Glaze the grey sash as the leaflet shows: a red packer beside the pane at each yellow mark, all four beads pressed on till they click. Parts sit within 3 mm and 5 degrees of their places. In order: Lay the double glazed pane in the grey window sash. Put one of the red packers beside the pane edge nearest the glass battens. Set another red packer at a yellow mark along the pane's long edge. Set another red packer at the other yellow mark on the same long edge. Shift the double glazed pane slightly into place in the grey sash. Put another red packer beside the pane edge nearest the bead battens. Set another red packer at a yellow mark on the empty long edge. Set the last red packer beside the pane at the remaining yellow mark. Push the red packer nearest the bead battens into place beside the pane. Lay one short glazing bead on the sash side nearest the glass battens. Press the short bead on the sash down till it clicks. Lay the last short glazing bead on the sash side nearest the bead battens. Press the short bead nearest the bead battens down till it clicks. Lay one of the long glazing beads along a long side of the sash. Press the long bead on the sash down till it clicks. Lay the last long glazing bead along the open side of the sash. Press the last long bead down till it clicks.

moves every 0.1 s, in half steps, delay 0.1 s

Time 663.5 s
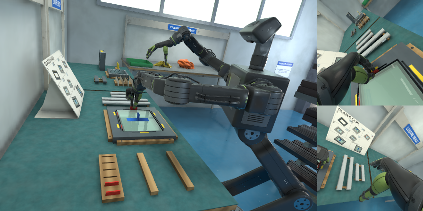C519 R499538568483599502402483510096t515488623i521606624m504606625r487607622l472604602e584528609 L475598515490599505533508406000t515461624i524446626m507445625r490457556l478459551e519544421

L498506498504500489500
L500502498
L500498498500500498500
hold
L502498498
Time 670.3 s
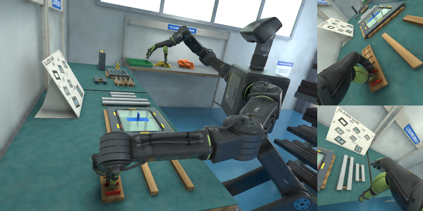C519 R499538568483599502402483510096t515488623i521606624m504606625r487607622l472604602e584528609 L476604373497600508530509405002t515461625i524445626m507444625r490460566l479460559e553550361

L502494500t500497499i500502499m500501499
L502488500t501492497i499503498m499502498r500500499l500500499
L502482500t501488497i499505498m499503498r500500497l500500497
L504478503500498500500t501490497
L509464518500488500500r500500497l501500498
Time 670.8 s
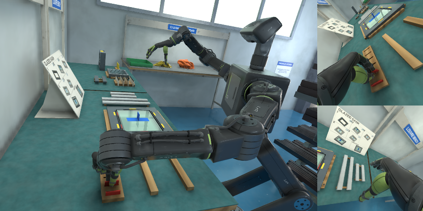C519 R499538568483599502402483510096t515488623i521606624m504606625r487607622l472604602e584528609 L476601373497600508531509405000t515460624i524446625m506445625r490460564l479460557e554549360

L513450539500476500500m500505498r500500497l501499498
L520448557500470500500l500500498e560470464
L526454570500466500500r500500497l500500498
L530466579500462502500
L531478583500462502500r500499497l500499498
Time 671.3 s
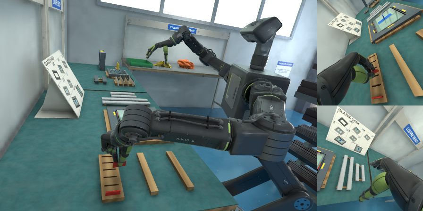C519 R499538568483598502402483510096t515488623i521606624m504606625r487607622l472604602e584528609 L481590387495600506554508416000t515460624i524446625m507445626r490460560l479460554e569543352

L532488589502464500500
L533496594502464500500
L535498596502462500500r499499499l500499498
L535498596502462500500
L533498596500462500500
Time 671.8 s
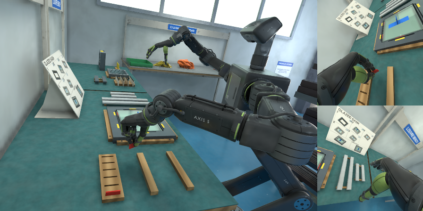C519 R499538568483599502402483510096t515488623i521606624m504606625r487607622l472604602e584528609 L490588411492600504580509440000t515460624i524446625m507445626r490458557l478458551e573542350

L533498594500462500500r500499499
L533498594500462500500
L532498591500462500500e419500540
L529496593502462500500
L529496593502462500500
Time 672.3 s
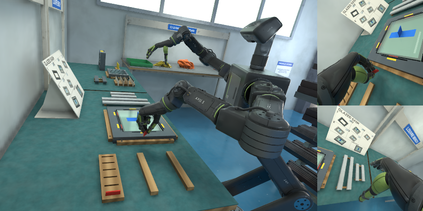C519 R499538568483599502402483510096t515488623i521606624m504606625r487607622l472604602e584528609 L498588437491600501595509471000t515460624i524446625m507445626r490458556l478458551e554543360

L533498594500462500500
L534498592498462500500
L533500587498462500500
L529504583500462500500e420494632
L528512577500466500500e439478629
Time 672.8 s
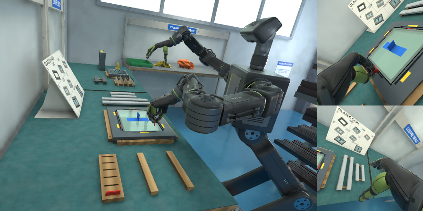C519 R499538568483599502402483510096t515488623i521606624m504606625r487607622l472604602e584528609 L507589462491600499599509507000t515460624i524446625m507445626r490458556l478458551e527545391

L526518566498468500500e456474618
L519522548500474500500e473478591
L513522531500484500500e487482559
L508514514500492500500e494492531
hold
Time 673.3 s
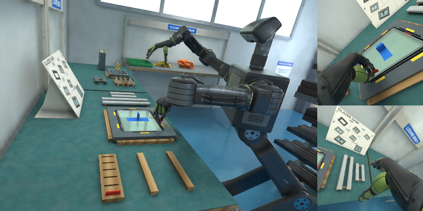C519 R499538568483599501402483510096t515488623i521606624m504606625r487607622l472604602e584528609 L512594477491599496595510530000t515460624i524446625m507445626r490458556l478458551e520540413

hold
hold
hold
hold
L501498496
hold
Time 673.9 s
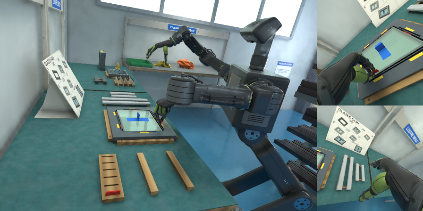C519 R499538568483598502402483510096t515488623i521606624m504606625r487607622l472604602e584528609 L512594476491600496595510530000t515460624i524446625m507445626r490458556l478458551e520540413

L501500496
hold
L500498498
Lt502492497m499505497r500499500
L502500500498496500500e498494510
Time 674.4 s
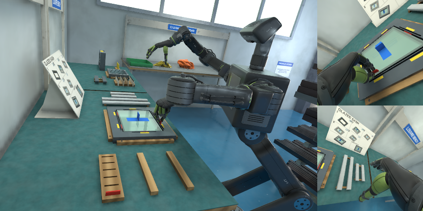C519 R499538568483599502402483510096t515488623i521606624m504606625r487607622l472604602e584528609 L512595476491600496595510530000t515460624i524446625m506445625r490457556l478458551e520541412

L504502503495490495500e497482526
L504504503493490495500e497476528
L504508503494494497500e498482522
L502510500494498497500e499490516
L502510498e499492508
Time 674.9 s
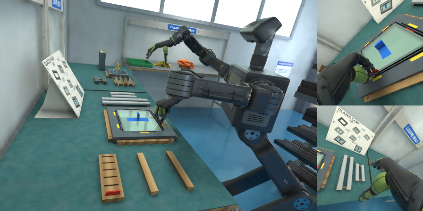C519 R499538568483599502402483510096t515488623i521606624m504606625r487607622l472604602e584529609 L512597477495599490593508535000t515461624i524446625m506446625r490457556l478458551e520536418

L501508496502500500500e501490504
L501508496506500503500e501490496
L503508494509500504500e502494490
L503502494511500504500e503494486
hold
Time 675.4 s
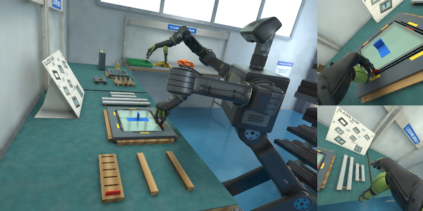C519 R499538568483598502402483510096t515488623i521606624m504606625r487607622l472604602e584528609 L512599477493600495593508536000t515461624i524446625m506445625r490457556l478458551e520534416

hold
hold
hold
L502500498t501496499i499503499m500502499e500492502
Lt501500500i500501500m500501500e501484506
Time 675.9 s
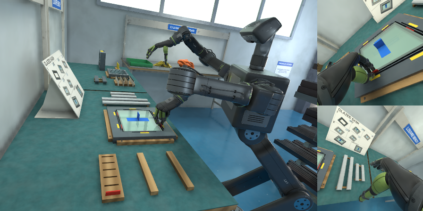C519 R499538568483598502402483510096t515488623i521606624m504606625r487607622l472604602e584528609 L512599477493600496593508536000t515461624i524446625m506445625r490457556l478458551e520533416

Lt500502500i500498500m500498500
L502496498t500504500i500496500m500496500e501484504
L500492498t500506500i500492500m500493500r500501502l500501501e502480502
L500488498i500494500m500495500r500500504l501503503e502488502
L502482498r500501504l501502505e501496496
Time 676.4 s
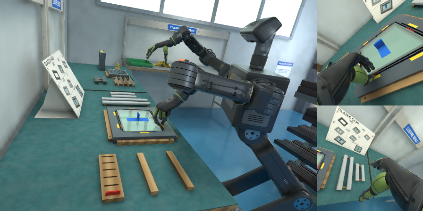C519 R499538568483598502402483510096t515488623i521606624m504606625r487607622l472604602e584528609 L512598477493600496593508536013t515467624i524439625m506439625r490457558l478460552e521529417

L501474494500502500500r500503504e501500484
L495466475500510500500r500503504l500500502
L488464453500520500500r500501505l500500503
L483468438502528500500
L481480427502532500500
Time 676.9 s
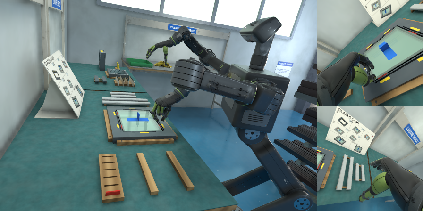C519 R499538568483598501402483510096t515488623i521606624m504606625r487607622l472604602e584528609 L510590468493600497597508523015t515468624i524438625m506438625r490460565l479461558e525526402

L479490417500536500500l500500502e559496369
L476494408500538500500e580504364
L475496404502538500500e600514366
L475498404502536500500
L474498401502536500500
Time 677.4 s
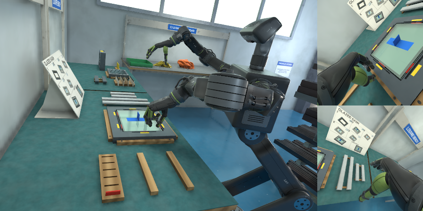C519 R499538568483599502402483510096t515488623i521606624m504606625r487607622l472604602e584529609 L503589444492600500599508488015t515468624i524438625m506438625r490460566l478461560e548528366

L472500401500538500500
L472498401500538502500
L474498401500538502500
L474498401500538500500
L473498403500538500500
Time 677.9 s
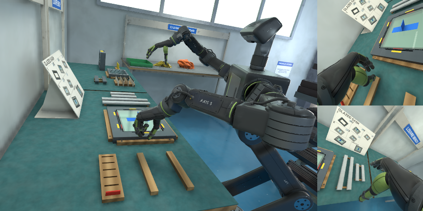C519 R499538568483598502402483510096t515488623i521606624m504606625r487607622l472604602e584529609 L495589417493600503589507454015t515468624i524438625m506438625r490460566l478461560e574537350

L471498403500538502500
L473500403500538502500
L473500403500538500500e495496503
L475500404500538500500e476488508
L474500408500540502500
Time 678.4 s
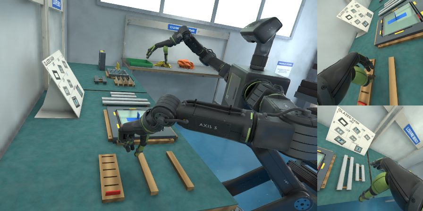C519 R499538568483598502402483510096t515488623i521606624m504606625r487607622l472604602e584528609 L487589389495600506567508426015t515468624i524438625m506438625r490460566l478461560e576538350

L476506412500540502500
L477518416500538500500
L477530425500536500500
L480540435500534502500
L485546448498528502500
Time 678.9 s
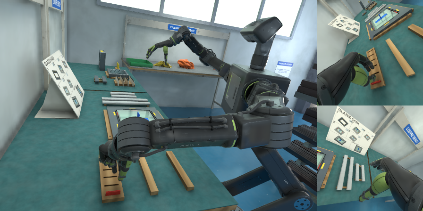C519 R499538568483598502402483510096t515488623i521606624m504606625r487607622l472604602e584528609 L480596368497600509537509408015t515468624i524438625m506438625r490460566l478461560e558539357

L493538472498516500500
L500526490
L505516497e500518502
L504510501e504516499
L502504500
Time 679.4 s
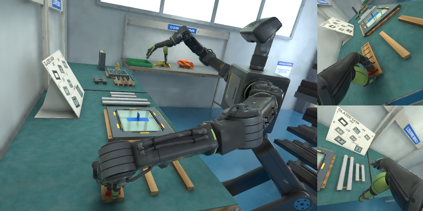C519 R499538568483598502402483510096t515488623i521606624m504606625r487607622l472604602e584528609 L479604364498600509531509405015t515468624i524438625m506438625r490460566l478461560e552545361

hold
hold
hold
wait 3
L504496503
hold
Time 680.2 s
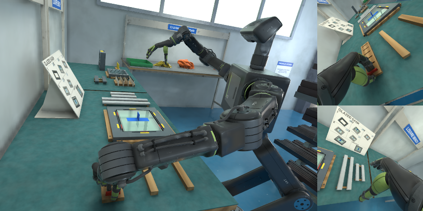C519 R499538568483599502402483510096t515488623i521606624m504606625r487607622l472604602e584528609 L479604364498600508531509405015t515468624i524438625m506438625r490460566l478461560e552545361

L502496502
hold
hold
L500498502
L500498502500502502500
hold
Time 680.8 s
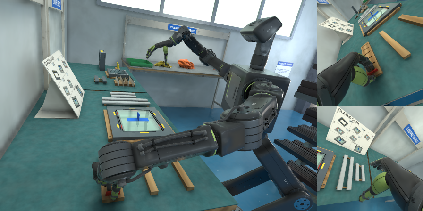C519 R499538568483599502402483510096t515488623i521606624m504606625r487607622l472604602e584528609 L479604364497600508530509405015t515468624i524438625m506438625r490460566l478461560e552545362

L502498502
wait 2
Lt500495500i500505500m500504500
hold
Lt500495500i499506500m500504500
Lt500500499i499506500m500505500
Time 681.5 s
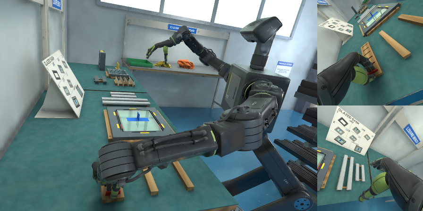C519 R499538568483598502402483510096t515488623i521606624m504606625r487607622l472604602e584528609 L479604365497600508530509405008t515465625i524443626m506442625r490460566l478461560e552545362

Lt500500499i500506500
Li500504500m500505500
Lt500498500i500502499m500500499
Lt500493499i499503498m500501499r500500499l501500499
Lt501491497i499505497m500502498r500500497l501500497
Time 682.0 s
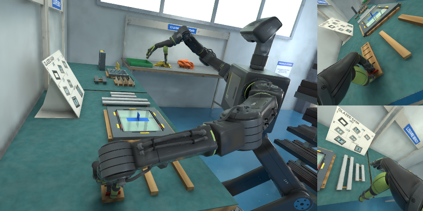C519 R499538568483599502402483510096t515488623i521606624m504606625r487607622l472604602e584528609 L479604365497600508530509405004t515466625i524447626m506446625r490460566l479461559e552545362

L502494500t501491497i499505498m500503499
L502488500r500500497l501500497
L502482500i498506499m500503499r500500497
L503478505500498500500r500500497l500500498
L505464519500490500500r500500497l500500498
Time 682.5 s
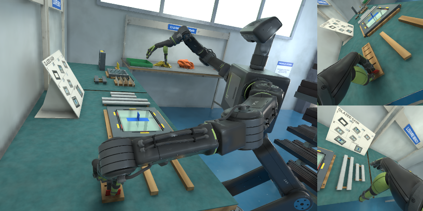C519 R499538568483599502402483510096t515488623i521606624m504606625r487607622l472604602e584528609 L479601365497600508530509405000t515463623i524448626m507447625r490460561l479461555e553543361

L509448540500480500500l500500498
L512444567500474500500i499504498r500499497l500499498
L516448588500468502500
L516464599500466502500
L517482605502468500500r499499499l500499499
